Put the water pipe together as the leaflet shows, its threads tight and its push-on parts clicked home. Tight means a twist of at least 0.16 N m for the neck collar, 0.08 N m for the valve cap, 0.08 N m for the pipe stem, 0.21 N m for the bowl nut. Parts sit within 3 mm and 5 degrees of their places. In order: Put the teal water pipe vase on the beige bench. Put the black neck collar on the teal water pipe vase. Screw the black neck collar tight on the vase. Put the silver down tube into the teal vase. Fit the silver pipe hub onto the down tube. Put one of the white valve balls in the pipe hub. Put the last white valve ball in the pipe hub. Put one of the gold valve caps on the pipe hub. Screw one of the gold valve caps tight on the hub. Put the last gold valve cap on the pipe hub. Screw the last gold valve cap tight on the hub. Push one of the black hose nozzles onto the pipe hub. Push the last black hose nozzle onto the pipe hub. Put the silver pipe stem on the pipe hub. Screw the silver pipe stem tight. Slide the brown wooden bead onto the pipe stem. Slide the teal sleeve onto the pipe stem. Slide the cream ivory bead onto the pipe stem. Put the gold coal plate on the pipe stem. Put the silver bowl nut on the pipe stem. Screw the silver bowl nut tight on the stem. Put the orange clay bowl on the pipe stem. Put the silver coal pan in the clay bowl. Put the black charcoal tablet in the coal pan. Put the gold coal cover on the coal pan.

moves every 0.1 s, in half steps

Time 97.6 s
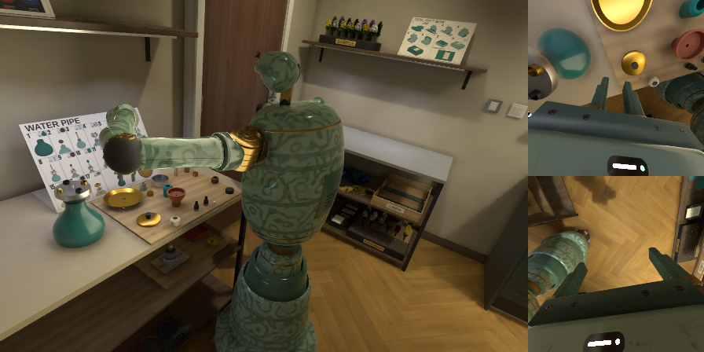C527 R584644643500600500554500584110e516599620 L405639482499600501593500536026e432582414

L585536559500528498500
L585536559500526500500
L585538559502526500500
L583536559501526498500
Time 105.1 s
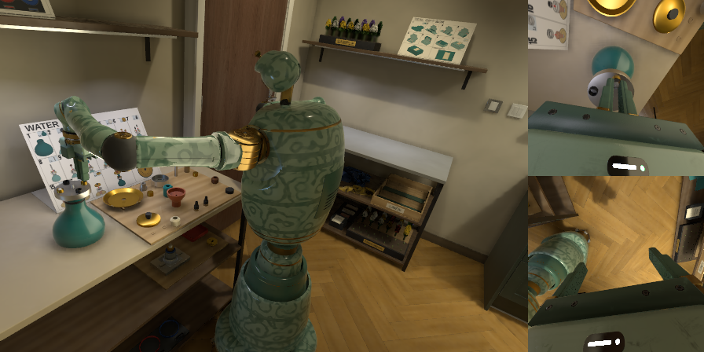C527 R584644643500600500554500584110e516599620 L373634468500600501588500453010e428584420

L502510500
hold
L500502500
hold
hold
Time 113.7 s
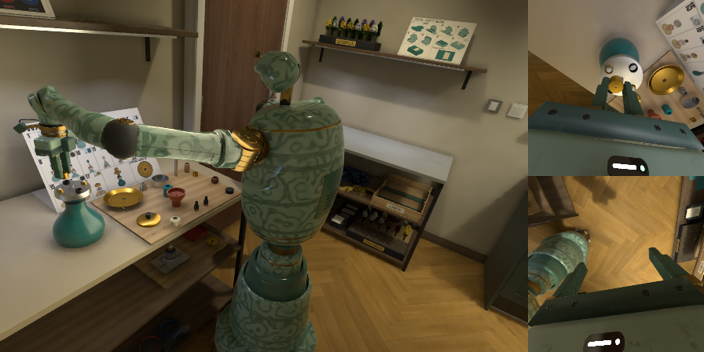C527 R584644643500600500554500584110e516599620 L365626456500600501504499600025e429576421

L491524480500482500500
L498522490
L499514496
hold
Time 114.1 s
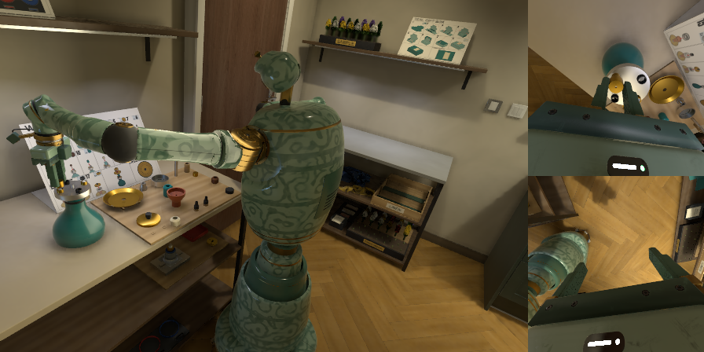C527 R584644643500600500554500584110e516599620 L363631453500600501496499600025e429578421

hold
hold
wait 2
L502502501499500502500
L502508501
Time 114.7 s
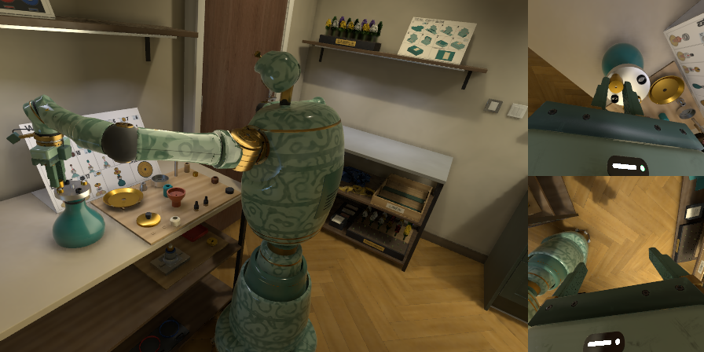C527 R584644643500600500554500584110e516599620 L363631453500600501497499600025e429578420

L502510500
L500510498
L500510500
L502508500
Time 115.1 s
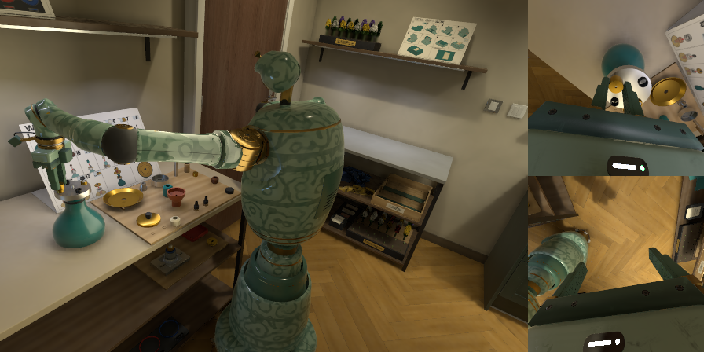C527 R584644643500600500554500584110e516599620 L363634453499600501497499600025e429579420

L502508500
L502508500
hold
L500498500
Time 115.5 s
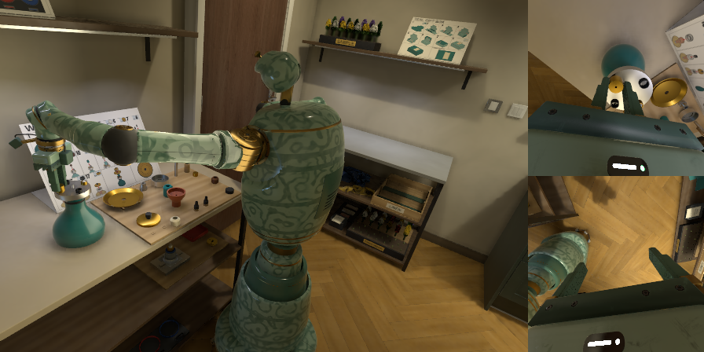C527 R584644643500600500554500584110e516599620 L363635453499600501496499600025e429580420

hold
hold
hold
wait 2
L500500502500502500500
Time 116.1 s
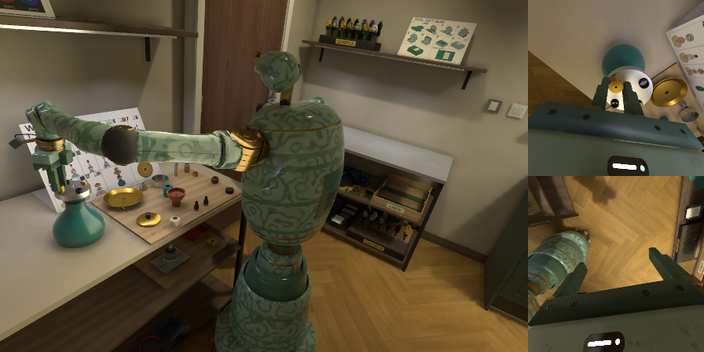C527 R584644643500600500554500584110e516599620 L363635453499600501497499600025e429580420

L500500502500514500500
L500500502500534500500
L500500502500566500500
L500500500500594500500
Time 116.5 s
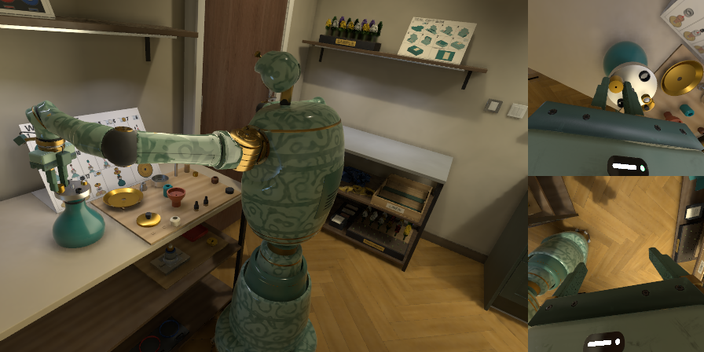C527 R584644643500600500554500584110e516599620 L363635453499600501533500594025e429580420

L500500500500604500500
L500500500500606500500
L500500502500606500500
L500500502500602500500e502500500
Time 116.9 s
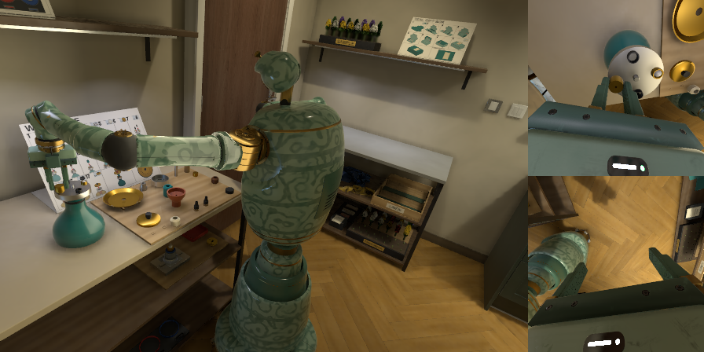C527 R584644643500600500554500584110e516599620 L363635453500600501591500542025e429583420

L500500502500576500500
L500500502500548500500
L500500502500538500500
L500500502500536500500
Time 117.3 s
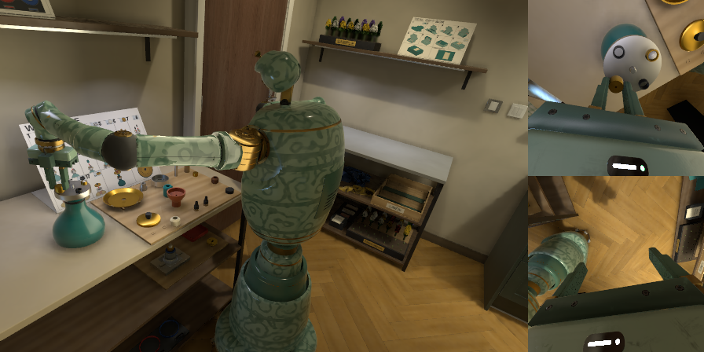C527 R584644643500600500554500584110e516599620 L363635453500600501600500503025e429583420

L500500500500534500500
L500500500500538500500
L500500502500564500500
L500500502500592502500
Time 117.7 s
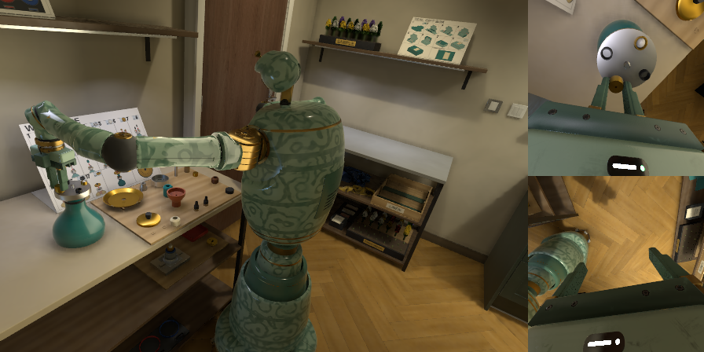C527 R584644643500600500554500584110e516599620 L363635453500600501592500462025e429584420

L500500502500604502500
L500500502498606500500
L500500502498606500500
L500500502500600500500
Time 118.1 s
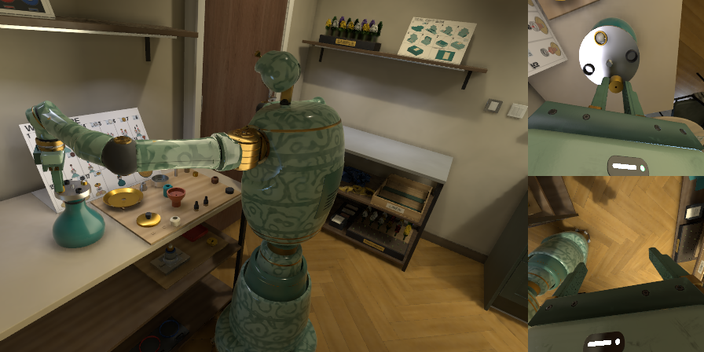C527 R584644643500600500554500584110e516599620 L363635453500600501537501407025e428587420

L500500502500576500500
L500500502500550500500e500498500
L500500500500536500500
L500500502500534500500
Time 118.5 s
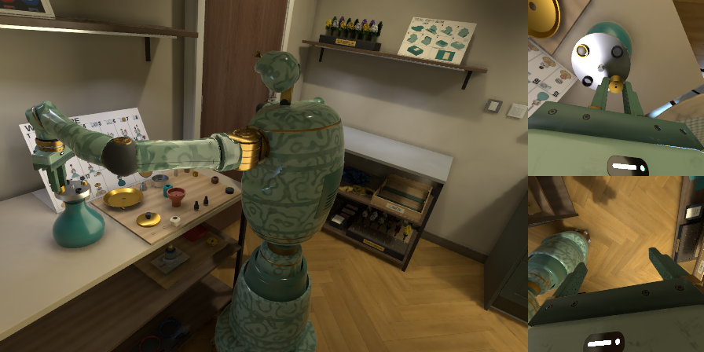C527 R584644643500600500554500584110e516599620 L363635453500600501499501400025e428587420

L500498502500534500500
L500498502500540500500
L500498502500566500500
L500498502500584500500
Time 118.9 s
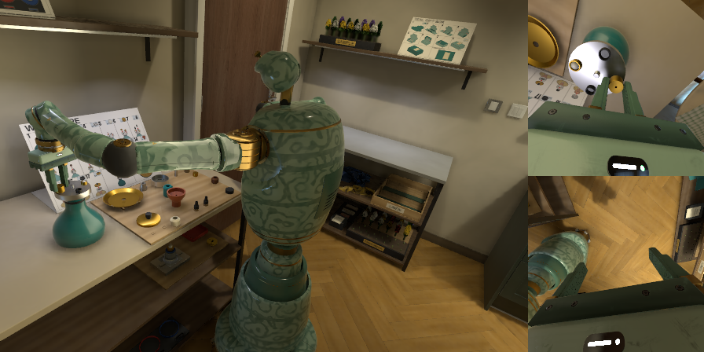C527 R584644643500600500554500584110e516599620 L363635453500600501458501409025e428588420

L500498502500556500500
L500498502500520500500
hold
hold
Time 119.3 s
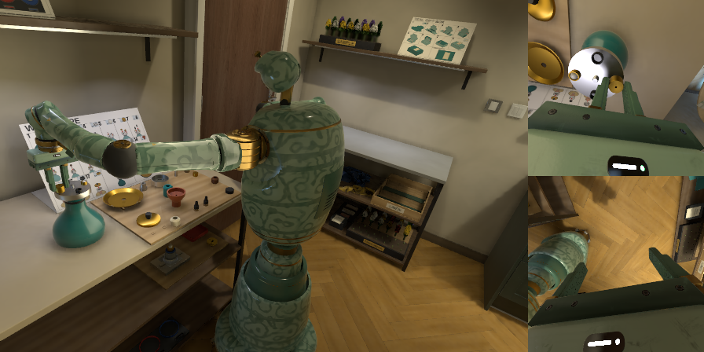C527 R584644643500600500554500584110e516599620 L363635453500600501443501418025e428589420

L500498502500500502510
L500498502500500502509
L500500500
L500500498
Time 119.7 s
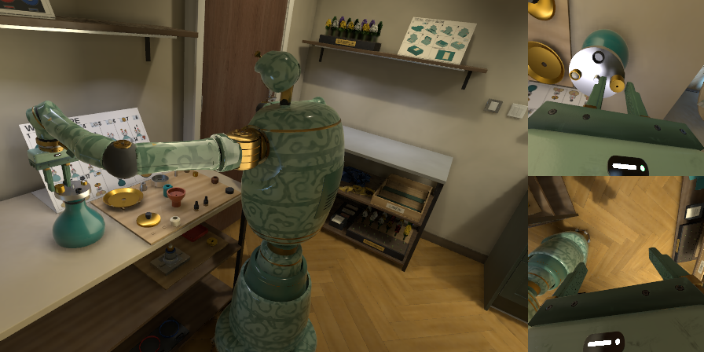C527 R584644643500600500554500584110e516599620 L363635453499600501442500418034e428589420

L500500498500492500500
L502498500500456500500
L502498500500418500500
L502498500500400500500e498486500
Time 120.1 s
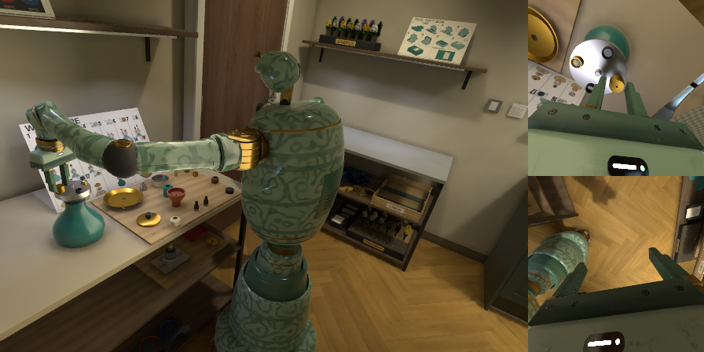C527 R584644643500600500554500584110e516599620 L363635453499600501481501402034e428588420

L500500500500398500500
L500500498500398500500
L502500500502398500500
L502498500502398500500
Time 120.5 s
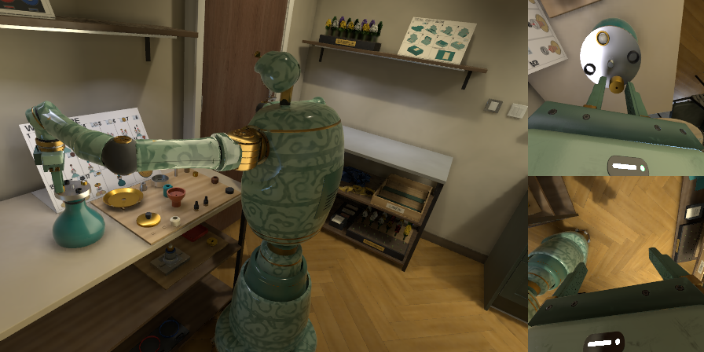C527 R584644643500600500554500584110e516599620 L363636453500600501556501417034e428586420

L502498500500400500500
L502500500500398500500
L500500500500398500500e499486502
L500498500500398500500
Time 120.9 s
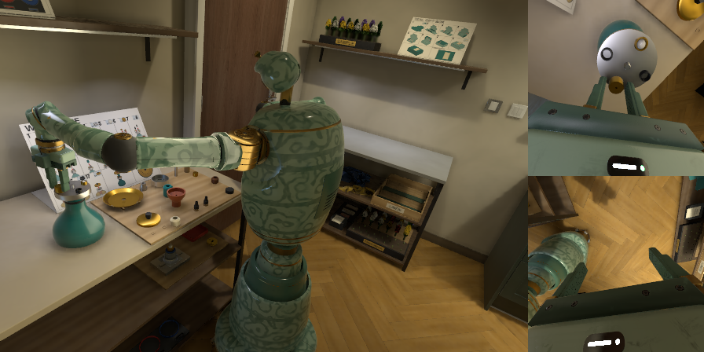C527 R584644643500600500554500584110e516599620 L363635453500600501598501481034e429584420

L502498500500398500500
L501500498500398500500
L500500498500398500500
L502500500500398500500
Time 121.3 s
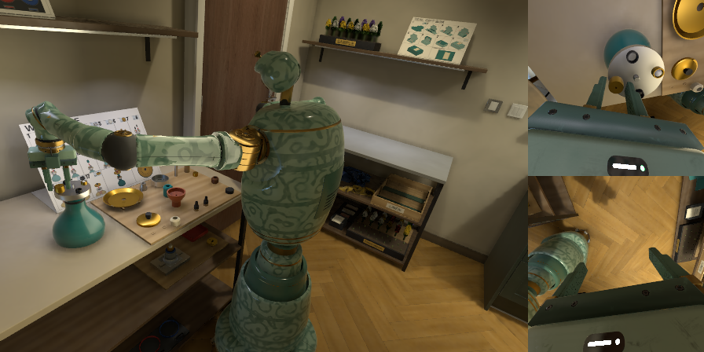C527 R584644643500600500554500584110e516599620 L363636453500600500583500556034e429583420

L502498501502398501500
L502498500502398500500e502486500
L501498498500398500500
L500498500500398500500
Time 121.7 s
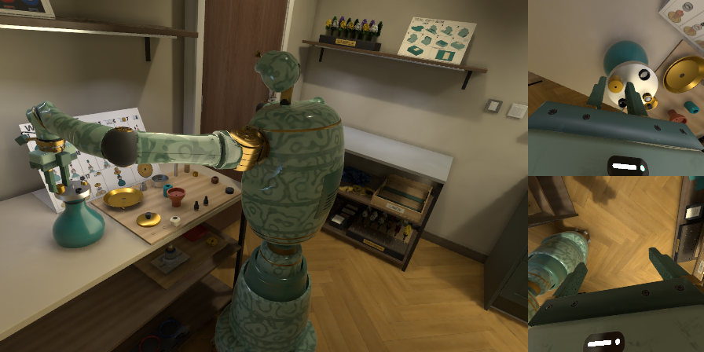C527 R584644643500600500554500584110e516599620 L363635453499600501520500598034e429581420

L500500500500398500500
L500500500500400500500
L502500500500398500500
L502498500502398500500e502486500
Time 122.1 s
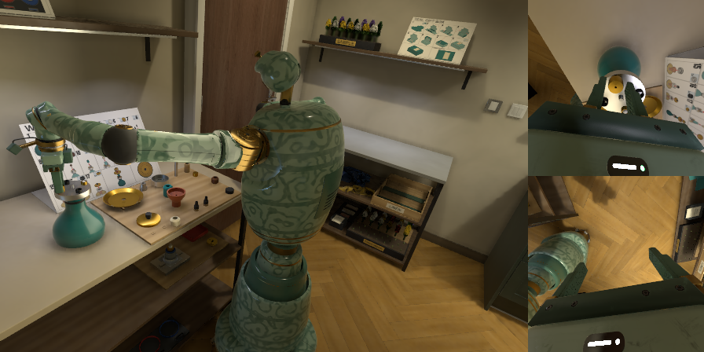C527 R584644643500600500554500584110e516599620 L363636453500600500445500583034e429579420

L502498500502398501500
L500498500500400500500
L500498500500406500500
L502500500500442500500
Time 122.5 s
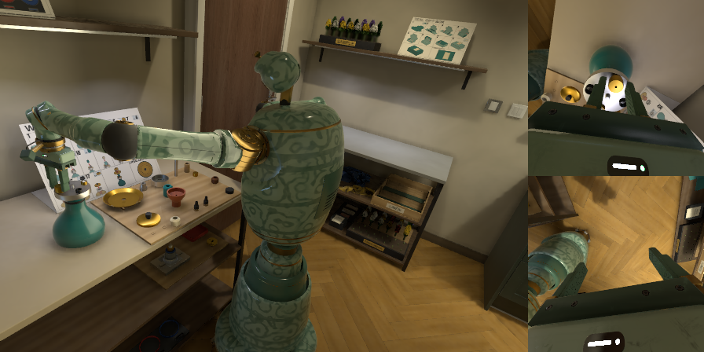C527 R584644643500600500554500584110e516599620 L363635453499600501404499527034e429577421

L502500500500480500500
hold
L500498500500500500466
hold
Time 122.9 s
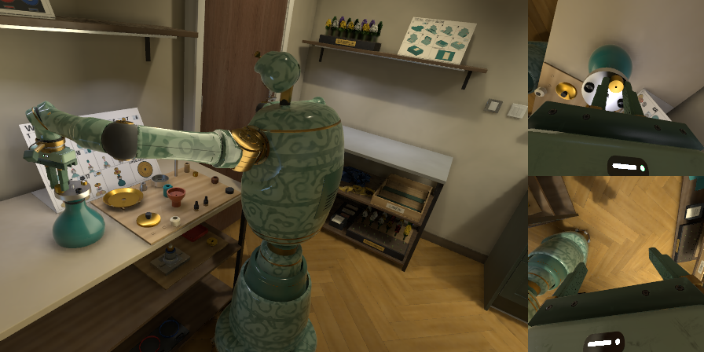C527 R584644643500600500554500584110e516599620 L363635453500600501403500523025e429577421

hold
hold
L502498500500504500500
L502498500500516500500
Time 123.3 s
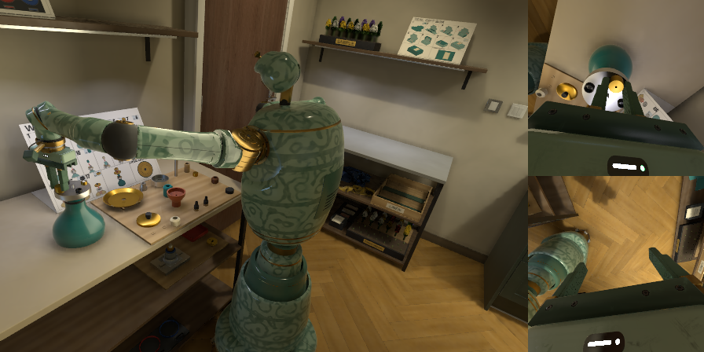C527 R584644643500600500554500584110e516599620 L363635453500600501403499526025e429577421

L502498500500534500500
L500498500500564500500
L500498500500588500500
L500498500500598500500e503506497
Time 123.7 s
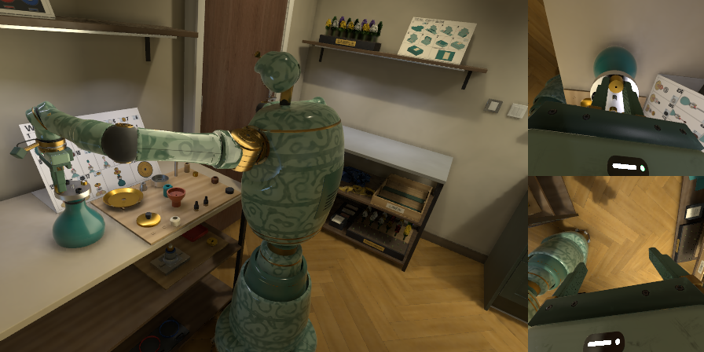C527 R584644643500600500554500584110e516599620 L363636453500600501430499571025e429578420

L500498500500600500500
L500498500500602500500
L500498500500602502500
L500498500500602502500
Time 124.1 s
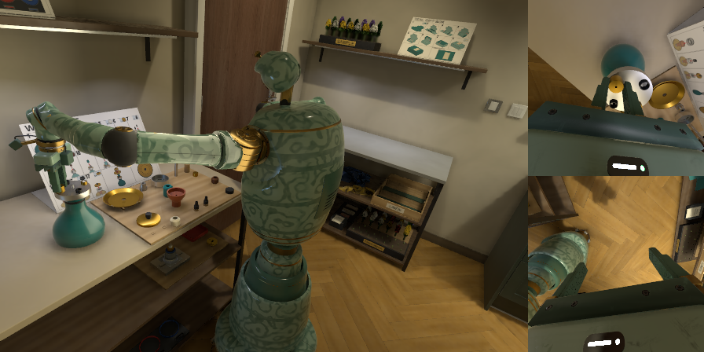C527 R584644643500600500554500584110e516599620 L364636453499600501501499600025e429580420

L498498500500602500500e499500502
L498498500500602500500
L499498502500602500500
L500498502500600500500
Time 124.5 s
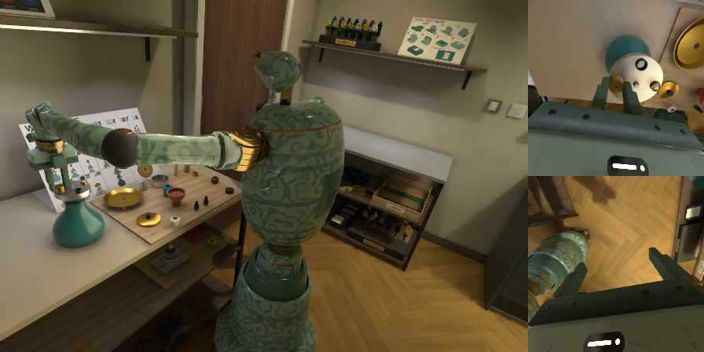C527 R584644643500600500554500584110e516599620 L363636452500600501571500571025e429582420

L500498502500602500500
L500498502500602500500
L501498504500602500500
L501498504500600500500
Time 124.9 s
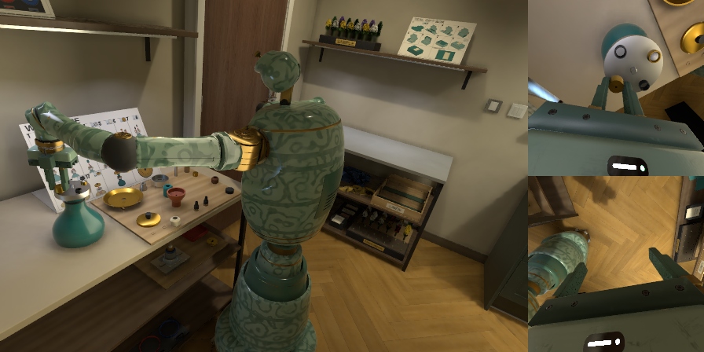C527 R584644643500600500554500584110e516599620 L363636452500600500600500501025e429584420

L501498504500602500500
L501498504500602500500e500502500
L503498503500602500500
L503498503500602500500
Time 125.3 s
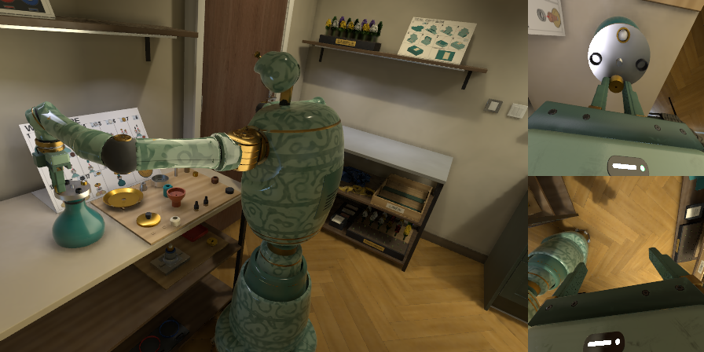C527 R584644643500600500554500584110e516599621 L363636452499600500571501430025e428585420

L503498503500602500500
L503498503500600500500
L503496503500602500500
L503496503500602500500
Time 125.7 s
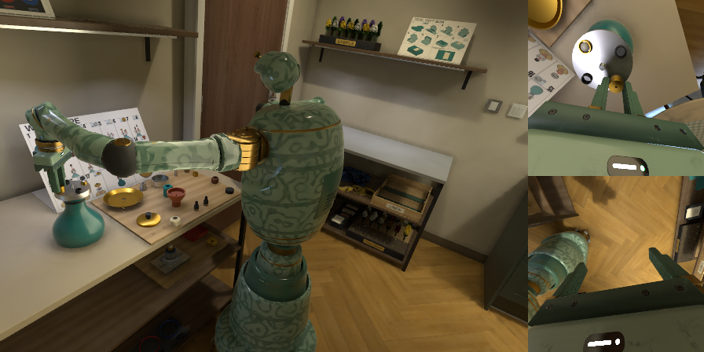C527 R584644643500600500554500584110e516599621 L363636453499600501502501400025e428588420

L502496501500602500500e497502503
L502496501500602500500
L502496501500594500500
L502496501498558500500
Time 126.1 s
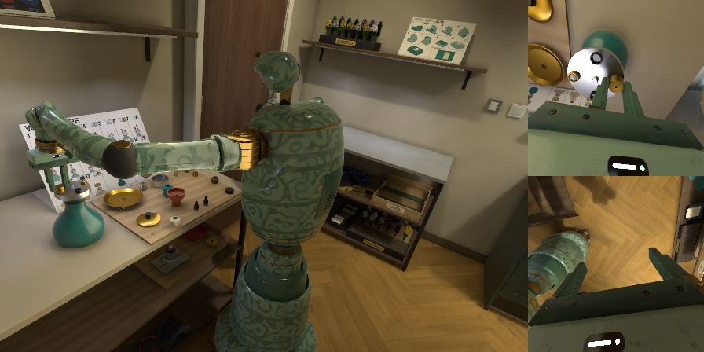C527 R584644643500600500554500584110e516599620 L363636453499600501436501423025e428589420

L502496501500520500500
hold
hold
L502496500500500500510
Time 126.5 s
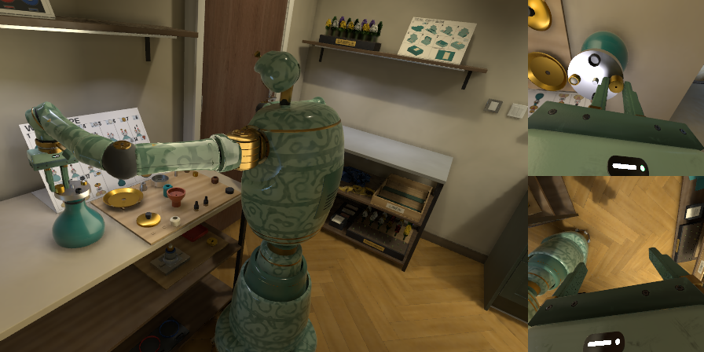C527 R584644643500600500554500584110e516599620 L363636453499600501433500426025e428589420

L502496500500500500509
hold
L502500500
L502500500500492500500
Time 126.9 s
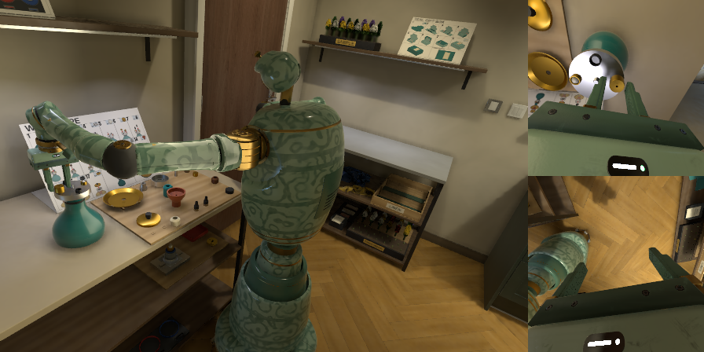C527 R584644643500600500554500584110e516599620 L363636453499600501434500425034e428589420

L501500498500454500500
L502498500500416500500
L500498500500400500500
L500498500500396500500e502486500
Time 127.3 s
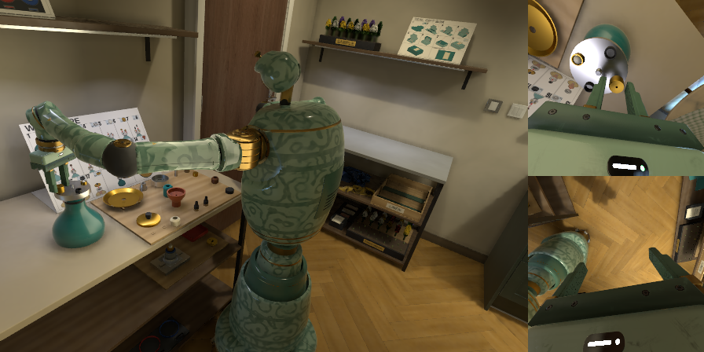C527 R584644643500600500554500584110e516599620 L363636453500600501490501400034e428588420

L502500500502394500500
L502498500502396500500
L500498500500396500500
L500500500500396500500
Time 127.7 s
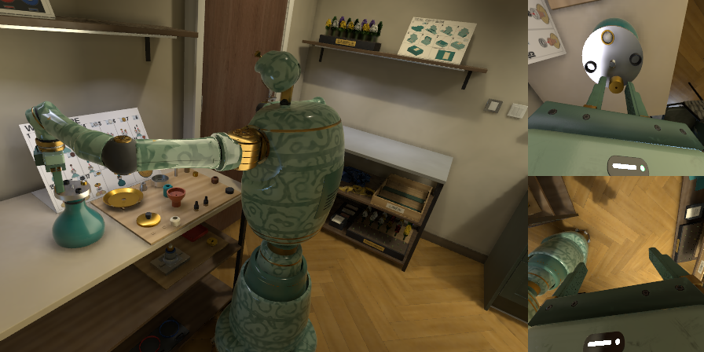C527 R584644643500600500554500584110e516599620 L363636453500600501565501424034e428586420

L502498500500394500500
L501498498500394500500
L500498500500396500500e499486502
L500498500500396500500
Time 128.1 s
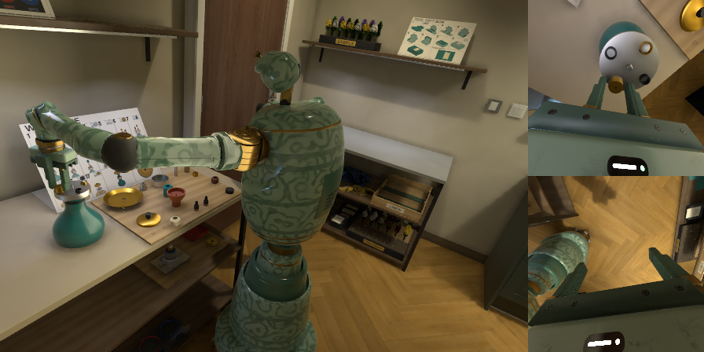C527 R584644643500600500554500584110e516599620 L363635453499600501600501494034e429584420

L502498500500396500500
L502500500500396500500
L502500500500396500500
L500498500502396500500
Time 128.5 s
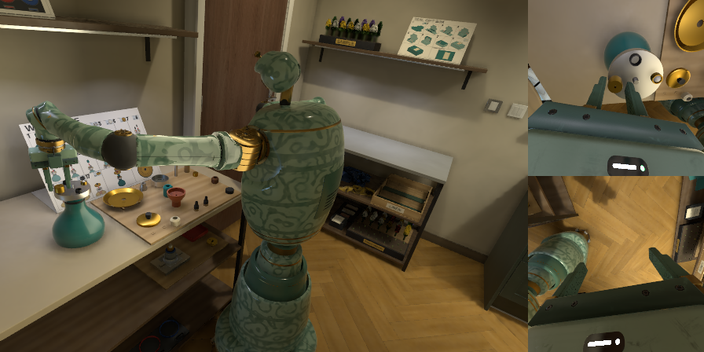C527 R584644643500600500554500584110e516599620 L363635453500600500574500567034e429583420

L502498500502396500500e502484500
L502498500500396500500
L502498500500396500500
L502500500500396500500
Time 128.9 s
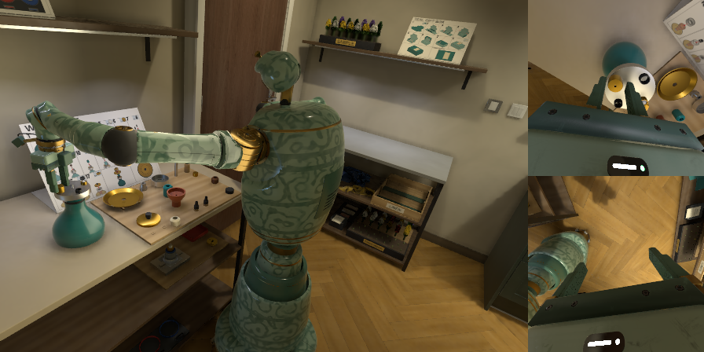C527 R584644643500600500554500584110e516599620 L363635453500600501503499600034e429580420

L500500500500396500500
L500500500500396500500
L501498498500396502500
L502498500500396502500
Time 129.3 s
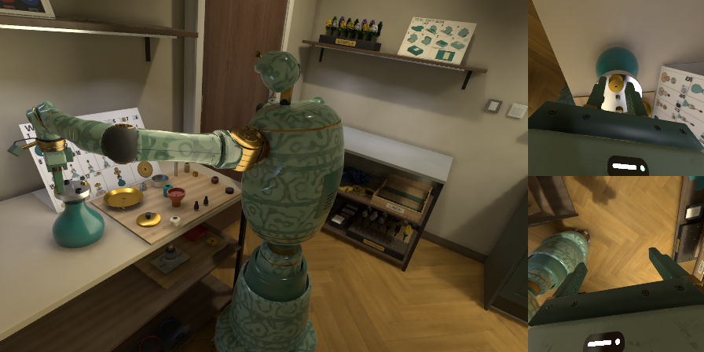C527 R584644643500600500554500584110e516599620 L363635453499600501431499572034e429579420

L502500500500394500500e500486502
L500498500500402500500
L500498500502440500500
hold
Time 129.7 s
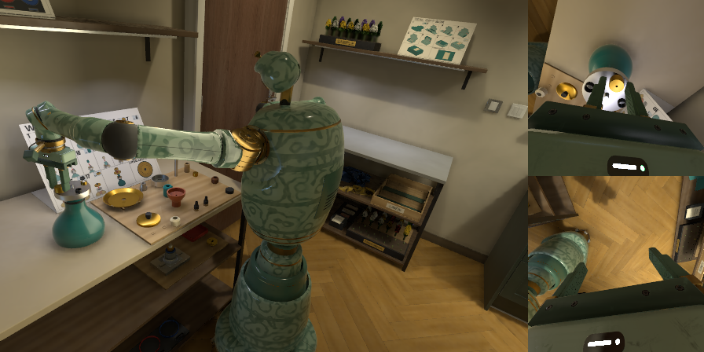C527 R584644643500600500554500584110e516599620 L363635453500600501403499523034e429577421

L501500498500498500500
L500498500500500500466
hold
hold
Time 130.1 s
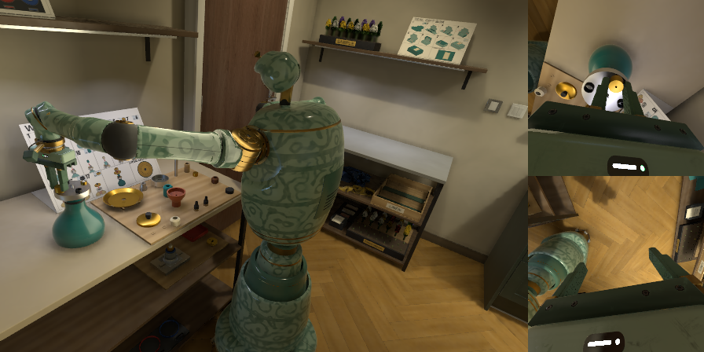C527 R584644643500600500554500584110e516599620 L363635453500600501403500523025e429577421

hold
L502498500500504502500
L502498500500516500500
L502498500500534500500
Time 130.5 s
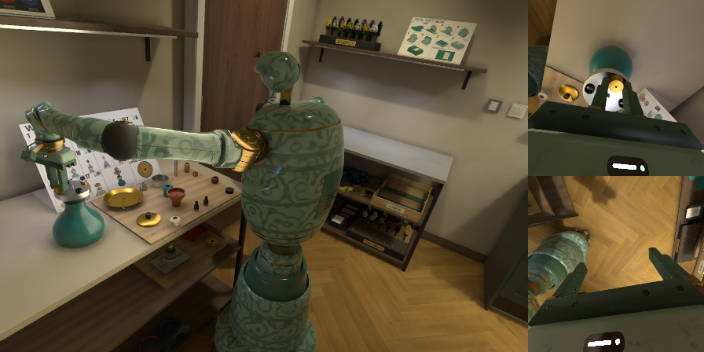C527 R584644643500600500554500584110e516599620 L363635453500600501405500531025e429577421

L502498501500562502500
L502498501500588500500
L500498502500600500500
L500498502500602500500e500504500
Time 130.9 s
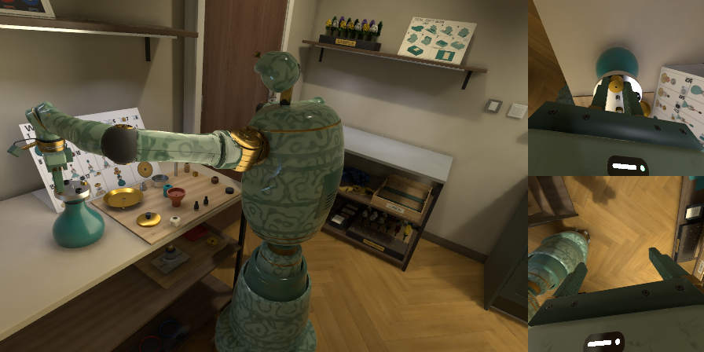C527 R584644643500600500554500584110e516599620 L363636453500600501445499583025e429579420

L500498500500602500500
L500498502500602500500
L500498502500602500500
L500498502500602500500
